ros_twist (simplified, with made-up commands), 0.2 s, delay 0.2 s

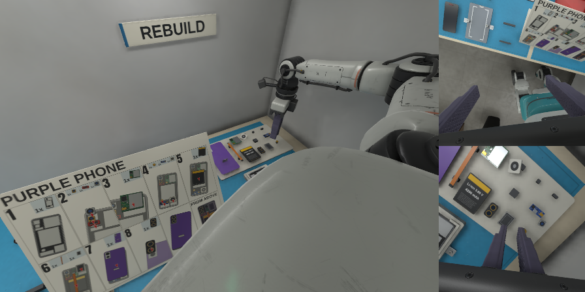R 310 -650 76, -1 2 -100, 13 -99 -2, 20. L 328 176 509, 0 0 -100, 0 -100 0, 128. Base. Head -51 44. Camera 121 -64 562, 45 -56 -69, -78 -63 0

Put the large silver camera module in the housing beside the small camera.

right_twist: {linear: {x: 0.021, y: -0.100, z: 0.003}, angular: {x: -0.03, y: -0.01, z: -0.42}}
right_gripper: {position: 0.020}
left_twist: {linear: {x: 0.000, y: 0.000, z: 0.000}, angular: {x: 0.00, y: 0.00, z: 0.00}}
left_gripper: {position: 0.128}
cmd_vel: {linear: {x: 0.000, y: 0.000}, angular: {z: 0.00}}
head: {pan: 0.00, tilt: 0.00}
